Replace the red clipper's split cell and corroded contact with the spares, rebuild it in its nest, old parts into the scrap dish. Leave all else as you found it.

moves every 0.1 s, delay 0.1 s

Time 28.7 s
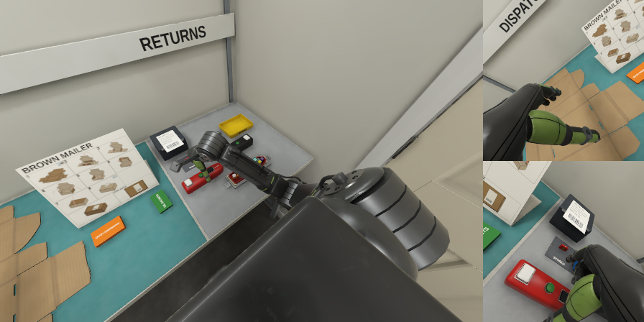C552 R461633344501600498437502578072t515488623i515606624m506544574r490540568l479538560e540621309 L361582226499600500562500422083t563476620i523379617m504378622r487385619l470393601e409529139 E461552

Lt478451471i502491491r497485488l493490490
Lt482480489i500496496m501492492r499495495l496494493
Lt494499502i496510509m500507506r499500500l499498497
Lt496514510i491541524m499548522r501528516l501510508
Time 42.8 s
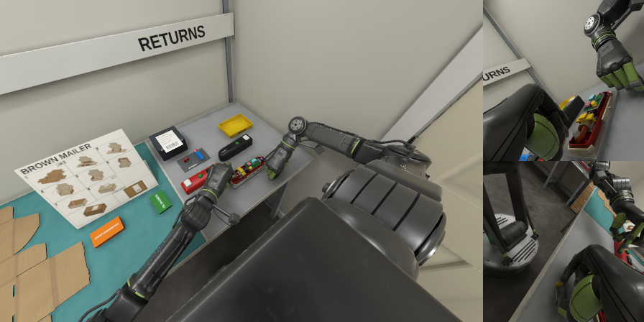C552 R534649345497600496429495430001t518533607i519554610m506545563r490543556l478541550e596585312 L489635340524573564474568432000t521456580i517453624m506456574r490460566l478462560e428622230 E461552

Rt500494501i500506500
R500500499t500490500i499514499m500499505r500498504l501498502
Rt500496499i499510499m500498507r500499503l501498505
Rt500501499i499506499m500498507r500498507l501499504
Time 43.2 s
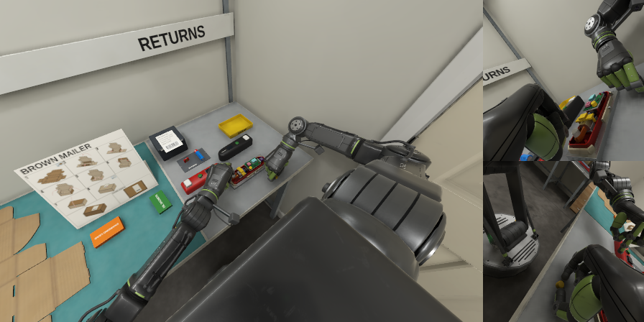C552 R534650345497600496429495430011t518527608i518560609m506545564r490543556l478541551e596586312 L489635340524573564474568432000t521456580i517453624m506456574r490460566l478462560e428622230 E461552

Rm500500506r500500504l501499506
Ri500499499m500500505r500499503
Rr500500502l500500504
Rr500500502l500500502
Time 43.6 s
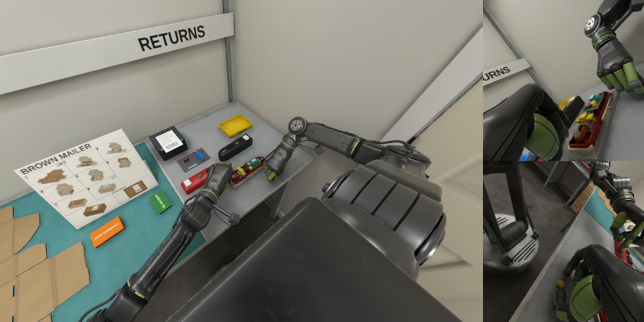C552 R534650346497600496429495430012t518528607i518566608m506543573r490541563l479539558e596586312 L489635340524573564474568432000t521456580i517453624m506456574r490460566l478462560e428622230 E461552

Rr500500502
hold
Rr500499501
Rr500499501
hold
Rr500500501
R500498498
hold
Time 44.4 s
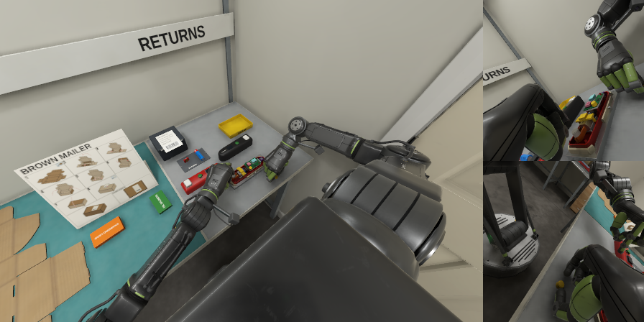C552 R534649345497600496429495430011t518528607i518566608m506543574r490540566l479539559e596586312 L489635340524573564474568432000t521456580i517453624m506456574r490460566l478462560e428622230 E461552

hold
hold
R499486499
R499474499
R494466500
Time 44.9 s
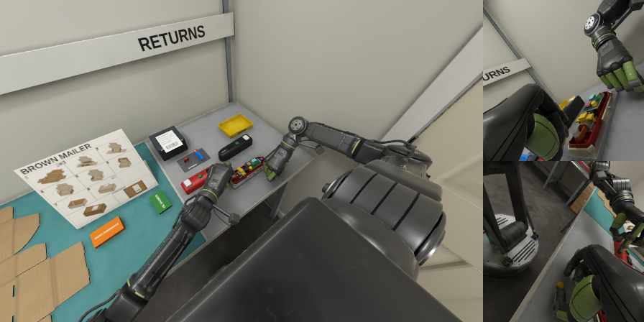C552 R534648345497600496429495430011t518528607i518566608m506543574r490540566l479539559e596584312 L489635340524573564474568432000t521456580i517453624m506456574r490460566l478462560e428622230 E461552

R487465501
R472474504499501501500
R459488506498502501500
R454497507499502501500
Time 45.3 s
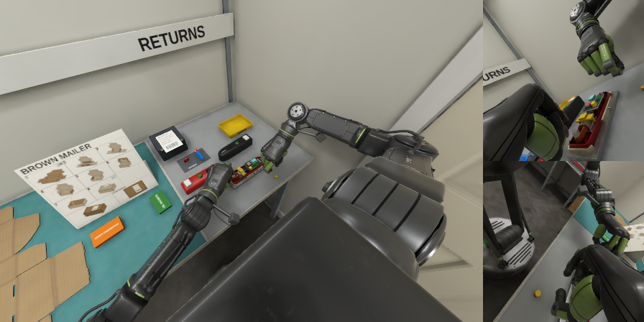C552 R527635347496600496428495430011t518528607i518566608m506543574r490540566l479539559e595581316 L489635340524573564474568432000t521456580i517453624m506456574r490460566l478462560e428622230 E461552

R457499507499502501500
R467503504
R480507501
R491506500
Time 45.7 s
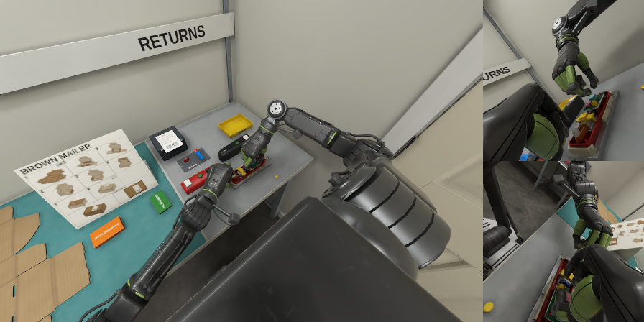C552 R510635349495600494427492433011t518528607i518566608m506543574r490540566l479539559e583591322 L490635340524573564474568432000t521456580i517453624m506456574r490460566l478462560e429622229 E461552

hold
hold
hold
R499503499 L499502499
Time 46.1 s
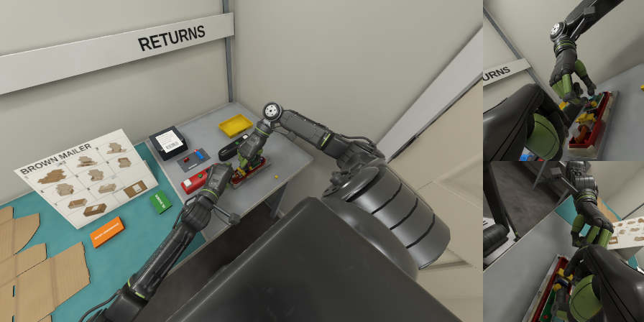C552 R508637350495600494426492433011t518528607i518566608m506543574r490540566l479539559e580593322 L490635340524573564474568432000t521456580i517453624m506456574r490460566l478462560e429622230 E461552

R499507499 L499505499
R499509499 L500509499
R500508499 L500510499
R500506499 L500509499
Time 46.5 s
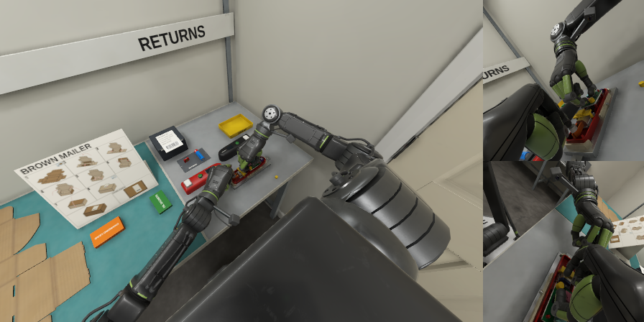C552 R508640350495600494426492433011t518528607i518566608m506543574r490540566l479539559e580594322 L490638340524573564474568432000t521456580i517453624m506456574r490460566l478462560e430622229 E461552

R500504499 L500508498
L499508499
hold
hold
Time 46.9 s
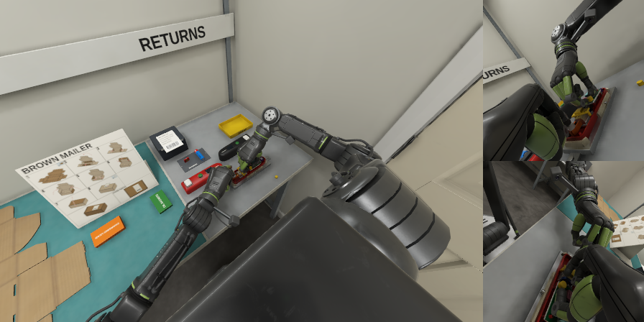C552 R508641351495600495427493433011t517529606i518566608m506543574r490540566l479539559e579595322 L490639341525572565474569433000t521456580i517451625m506456574r490460566l478462560e431623229 E461552

Rt500504500i500496500
Ri500495500 Li500502499
hold
R499501500500501501500t500502501i501495500
Rt500497501i501495500 Li500499500
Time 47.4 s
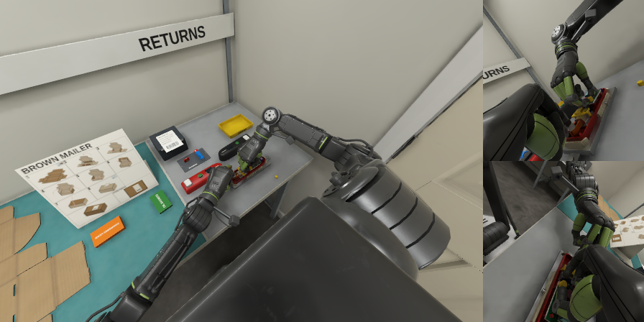C552 R508641351495600495426493433005t518532606i518561608m506543574r490540566l479539559e579595322 L490639341525572565474569433000t521456580i517452624m506456574r490460566l478462560e431623229 E461552

Ri501495500 Li500499500
Ri500495500
Ri500495500
Ri500499500
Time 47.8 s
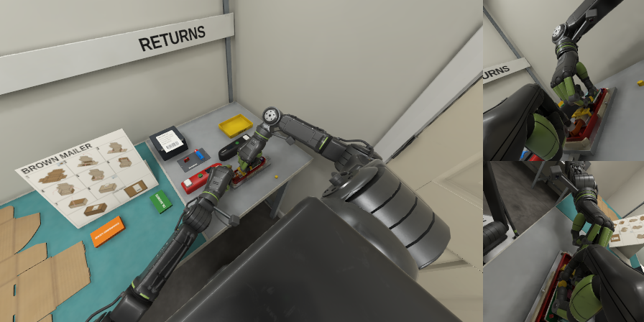C552 R508641351494600495426492433004t518531605i519556608m506543574r490540566l479539559e580595322 L490639341525572565474569433000t521456580i517452625m506456574r490460566l478462560e431623229 E461552

Rt500504499i501496497m500500499r500500499l500500499
Rt501510496i502491493m500500497r500500497l501500498
Rt501515494i503487491l501500497
Rt501513494m500500497r500500497
Rt501514493i503484490m500500497r500500497l501501497 Li500499500
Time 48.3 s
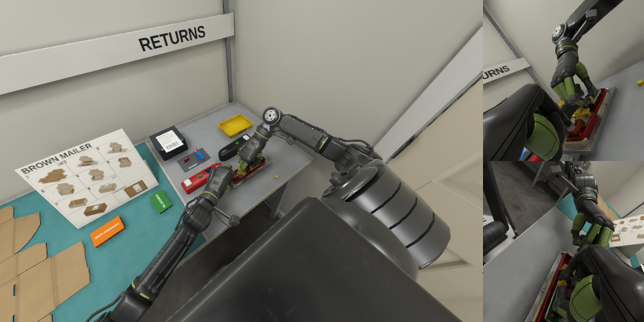C552 R508642351494600495426492433001t518533605i519556608m506543572r490540564l479539558e580595322 L490639341525572565474569433000t521456580i517452624m506456574r490460566l478462560e431623229 E461552

Rm500500497
Rm500500497r500500497l500501498
Rm500500497r500500497l500500498
Li500498500
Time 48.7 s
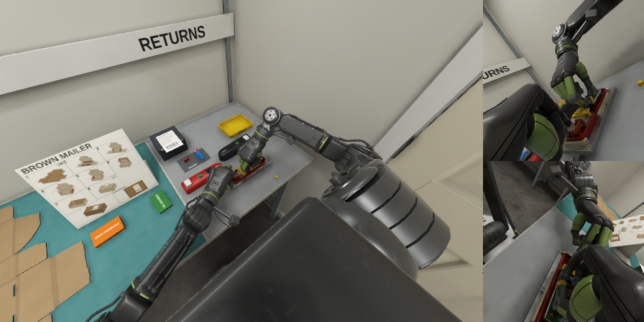C552 R508641351494600495426492433001t518534606i519556608m506543568r490540561l479540555e580595322 L490639340525572565474569433000t521456580i517452624m506456574r490460566l478462560e431623229 E461552

Rm500500497r500501497l500501498
hold
R499500498
R499499498m500501498r500501499l500501499 Li499498500
R500497499 Li499497500
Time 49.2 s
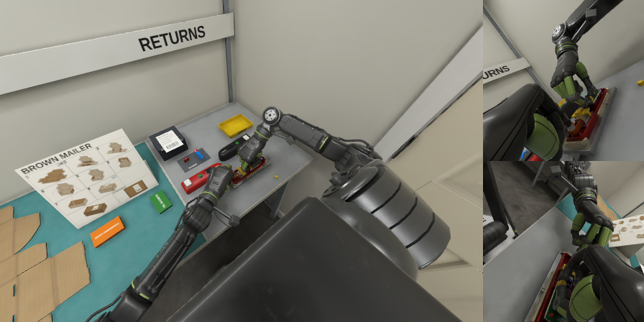C552 R508641351494600495426492433001t518534606i519555609m507543564r490541557l478541552e580595322 L490639340525572565474569433000t521456580i517452625m506456574r490460566l478462560e431623229 E461552

R500496499
R499495499i503484489r499501499 Li499496501
R499495499
R500495499 Li499496501
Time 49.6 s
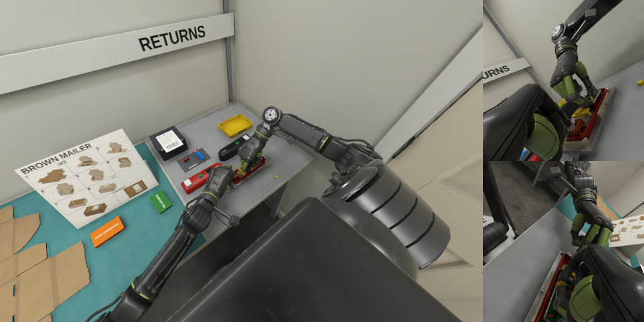C552 R508641351494600495426492433001t518534607i519555609m506544563r490542556l478542551e580594322 L490639340525572565474569433000t521456580i517451625m506456574r490460566l478462560e431623229 E461552

R500495499
R499494499
R499493499
R500492499 Li499496501
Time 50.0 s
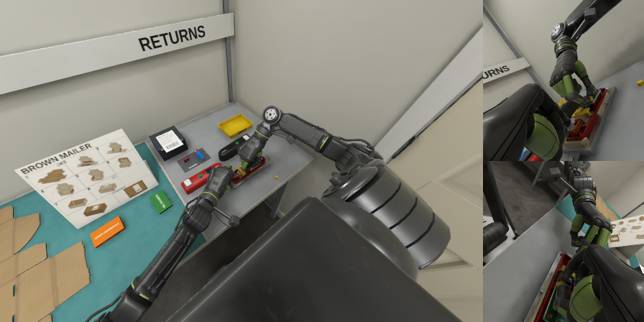C552 R508640350494600495426492433001t518533607i519555609m507544563r489542556l478542551e580594322 L490639340525572565474569433000t521456580i517451625m506456574r490460566l478462560e431623229 E461552

R500491499
R500494499
R500496500t500510493i503488492m500501500r500501499 L500507500
R500497500t500505496i502493495l500500499
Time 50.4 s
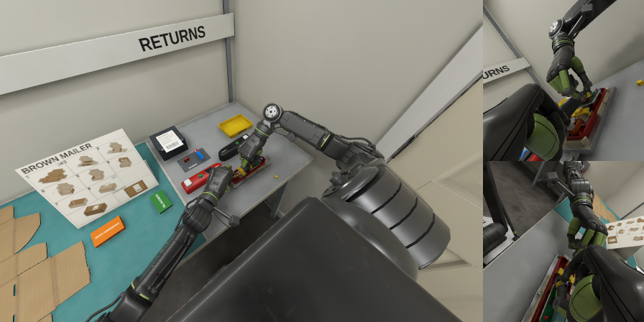C552 R508637351494600495426492433001t518534607i519554609m507545563r489543556l478542551e580593323 L490639340525572565474569433000t521456580i517450625m506456574r490460566l478462560e431623229 E461552

R500496500
hold
Rt499505496
hold
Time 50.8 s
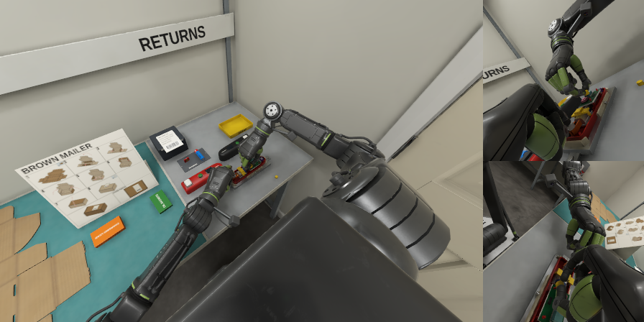C552 R508636351494600495426492433001t519534607i520555609m506545563r490543555l478542550e580593323 L490639340525572565474569433000t521456580i517450625m506456574r490460566l478462560e431623229 E461552

hold
hold
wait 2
R499500500t499506496i500492495
Rt499506495 Li499498500
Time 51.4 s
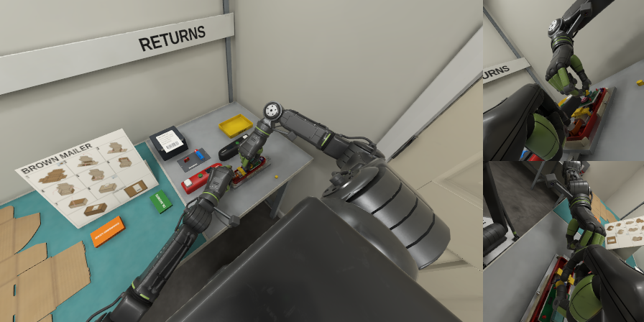C552 R508636351494600495426492433001t519534607i520555609m506545563r490543555l478542550e580593323 L490639340525572565474569433000t521456580i517450625m506456574r490460566l478462560e431623229 E461552

Ri501491494
hold
R501499498t499505496i501492495 L499506500i499497500
R506499489500499499500 L499496499
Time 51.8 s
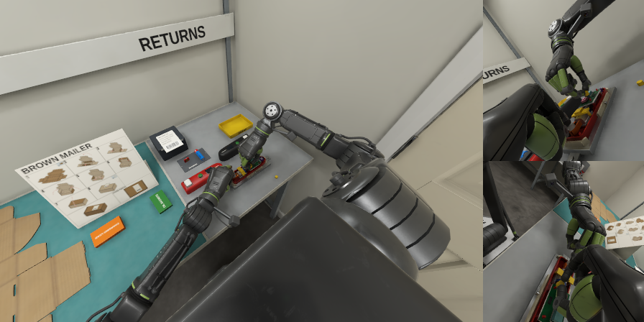C552 R508637351494600495426492433001t518534607i519555609m507545563r490543555l478542550e581593323 L490639340525572565474569433000t521456580i517451625m506456574r490460566l478462560e431623229 E461552

R512500478501498499500i502492495 L498484497i499496501
R519501468501498499500 L492475488
R522502462501498499500 L486471476i500499500
R517509467501498499500 L480474467i500501500
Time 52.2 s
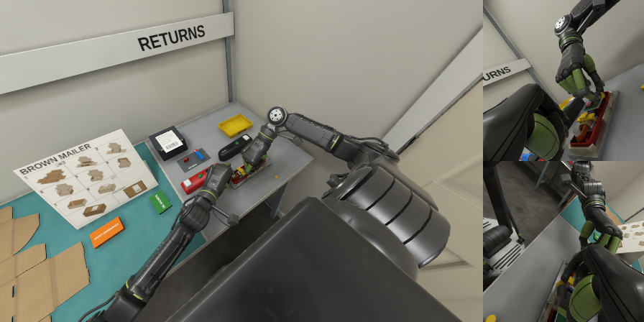C552 R512637342495600495427493432001t518534607i519555609m507545563r490543555l478542550e588589318 L488633338524573564474568432000t521456580i517450625m506456574r490460566l478462560e427622228 E461552

R511518478501499499500 L477477464i500501500
R505522490t499506496 L476481464
R501521497 L477482466e470489475
R500517499 L482485472e475489480
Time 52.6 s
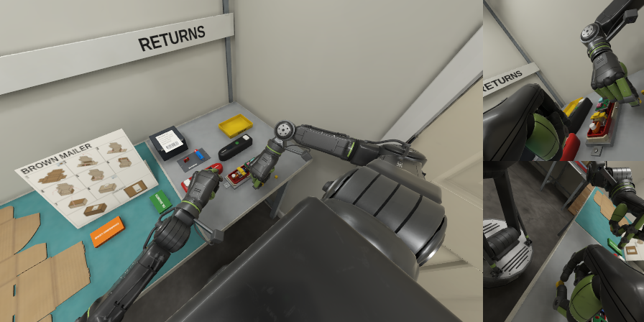C552 R518644333496600497428495430001t518534607i520555609m507545563r490543555l478542550e595586313 L479623324524573564474568432000t521456580i517452625m506456574r490460566l478462560e414619218 E461552

R500514499 L487488479e483492485
R500508499 L493493488e492496491
L497497495e497498497
Rt500508495i501490494l501500501
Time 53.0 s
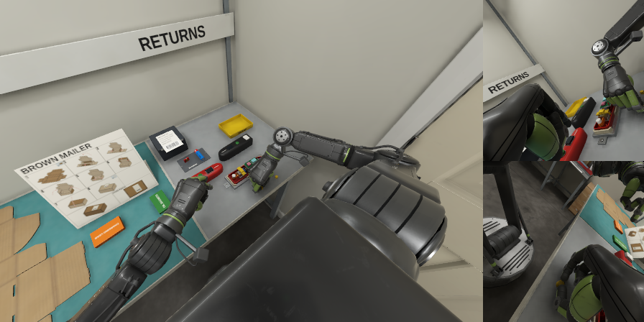C552 R518650333496600497429495430001t518534606i520555608m507545563r490543555l478542550e594590312 L473618315524573564474568432000t521456580i517453624m506456574r490460566l478462560e407616211 E461552

Rt500509494i501488493
Rt501511493i502487492
Rt501512492i502485491
R500499499t500513492
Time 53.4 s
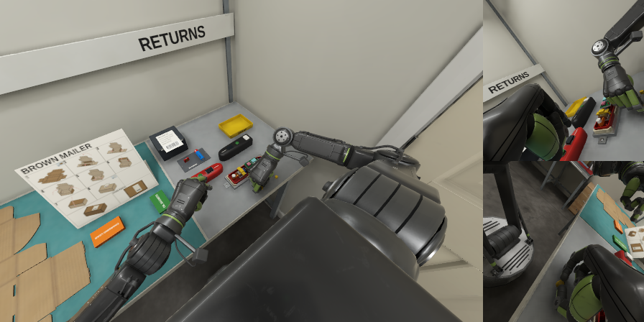C552 R518650333496600497429495430001t518534606i520555608m507545563r490543555l478542551e594590312 L473619315524573564474568432000t521456580i517453624m506456574r490460566l478462560e406616211 E461552

hold
hold
hold
hold
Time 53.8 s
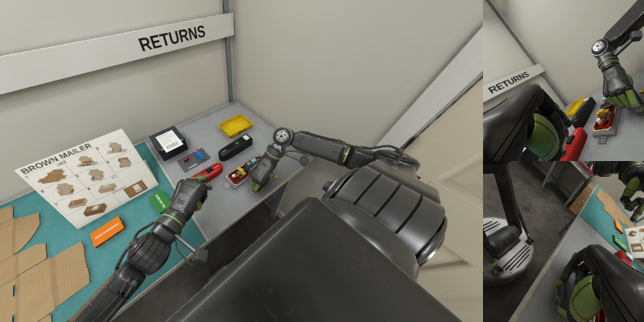C552 R518650333496600496429495430001t518534606i519555609m507545563r490543555l478542551e594590312 L473619315524573564474568432000t521456580i517453624m506456574r490460566l478462560e406616211 E461552

R500499499
hold
hold
Rt501510494i502489493
R500500499t500504498i500496498
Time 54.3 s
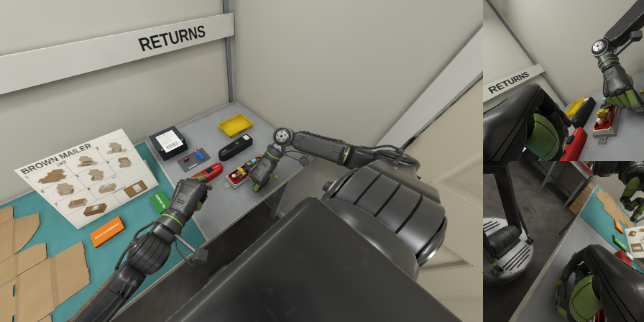C552 R518649333496600496429495430001t518534607i519555609m507545563r490543555l478542551e594589312 L473619315524573564474568432000t521456580i517453624m506456574r490460566l478462560e406616211 E461552

R500502499t500499500i500501500
Rt500496500i500503500
Rt500494500i500505500
Rt499490502i499513500m500499505r500498504l500498504
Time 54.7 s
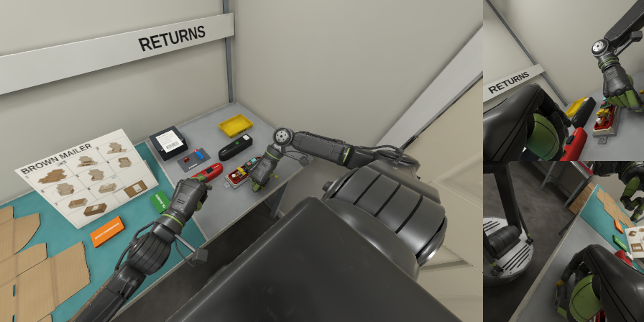C552 R518650333496600497428495430002t518533606i519556608m507545563r490543555l478542551e594590312 L473619315524573564474568432000t521456580i517453624m506456574r490460566l478462560e406616211 E461552

Rt499495500i499510499m500498507l500499503
Rt499500500i499505500m500498507r500498507l501498506
Rt500503499m500500506r500500504l501500503
Ri500499500m500500505r500500502l500500503
